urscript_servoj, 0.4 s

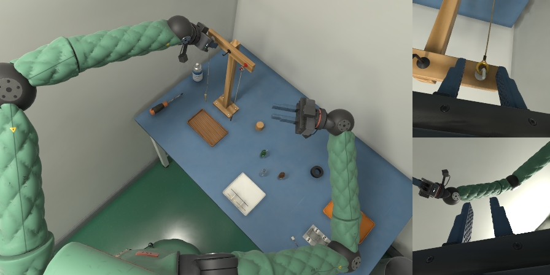R joints -1 61 32 117 148 -69 130, 556 -482 510, 23 97 5, -97 23 1, 26. L joints 127 0 -125 78 -54 30 14, 889 -294 471, 42 -52 -75, 77 64 -1, 46. Torso joints 706. Camera 136 -217 1338, 38 -4 -92, -7 -100 1
servoj([-0.0090, 1.0562, 0.5499, 2.0335, 2.5870, -1.2004, 2.2705]) # right
rq_move(195) # right
servoj([2.2222, 0.0086, -2.1764, 1.3686, -0.9345, 0.5186, 0.2469]) # left
rq_move(149) # left
set_torso([0.706])

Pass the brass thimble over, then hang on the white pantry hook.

servoj([-0.0095, 1.0562, 0.5508, 2.0346, 2.5868, -1.2000, 2.2711]) # right
servoj([2.2610, 0.0397, -2.1609, 1.3999, -0.9301, 0.5405, 0.2481]) # left
rq_move(117) # left
